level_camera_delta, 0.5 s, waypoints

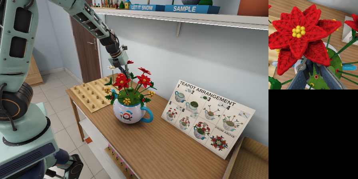R -27 378 748, 36 89 26, 90 -26 -34, 2. Base. Camera 666, 2 53 84, 100 -4 0

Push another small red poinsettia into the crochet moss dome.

R501510495500500500498 B500500500
